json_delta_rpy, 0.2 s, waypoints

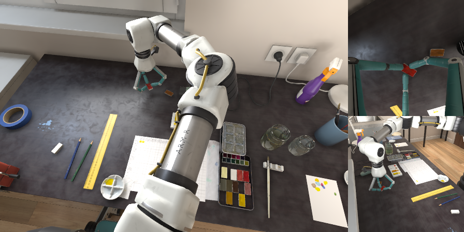R 707 -71 15, 0 0 -100, -81 -58 0, 19, tips 0 -14 165, 15 7 167, -16 8 167. Base. Camera 172 -259 675, 52 7 -85, 13 -99 1

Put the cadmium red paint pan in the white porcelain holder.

{"arm": {"position": {"x": -21.6, "y": -39.2, "z": 29.7}, "rotation": {"roll": -0.3, "pitch": -0.9, "yaw": -3.0}, "grip": 0.03, "thumb": {"thumb_x": 0.0, "thumb_y": 1.0, "thumb_z": -0.7}, "index": {"index_x": -5.0, "index_y": -1.4, "index_z": -2.3}, "middle": {"middle_x": 4.8, "middle_y": -1.3, "middle_z": -2.2}}, "base": {"forward": 0.2, "left": -0.2, "turn_left": 0.0}}
